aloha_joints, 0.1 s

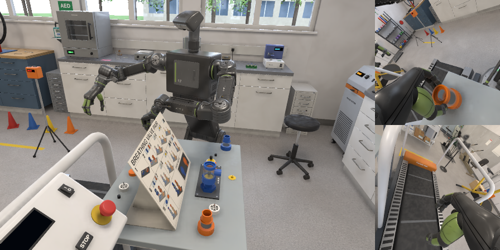R joints 21 68 -14 120 -128 78 -137, 454 -364 180, 1 3 -100, 99 -15 1, 64, tips 15 7 124, 24 86 126, 6 86 125, -10 41 66, -22 39 59. L joints 68 20 -88 107 80 -56 -18, 327 -80 83, 0 1 -100, 20 98 1, 43, tips 15 -17 124, 24 -75 125, 7 -74 125, -9 -40 59, -21 -40 53. Torso joints 460. Base. Camera 1289 674 692, -79 -44 -43, -50 87 3
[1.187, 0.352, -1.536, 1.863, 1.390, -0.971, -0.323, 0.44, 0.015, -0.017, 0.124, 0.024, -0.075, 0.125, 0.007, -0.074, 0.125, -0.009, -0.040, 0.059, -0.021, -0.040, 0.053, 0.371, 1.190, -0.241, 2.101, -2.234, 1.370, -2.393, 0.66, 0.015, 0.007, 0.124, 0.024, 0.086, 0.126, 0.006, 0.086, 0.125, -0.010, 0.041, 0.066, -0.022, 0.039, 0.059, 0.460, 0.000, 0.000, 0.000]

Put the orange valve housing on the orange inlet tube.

[1.228, 0.362, -1.497, 1.902, 1.425, -1.005, -0.287, 0.29, 0.016, -0.034, 0.121, 0.023, -0.066, 0.124, 0.006, -0.065, 0.123, -0.009, -0.041, 0.057, -0.021, -0.041, 0.052, 0.371, 1.190, -0.240, 2.102, -2.234, 1.370, -2.393, 0.66, 0.015, 0.007, 0.124, 0.024, 0.086, 0.126, 0.006, 0.086, 0.125, -0.010, 0.041, 0.065, -0.021, 0.039, 0.059, 0.461, 0.000, 0.000, 0.000]
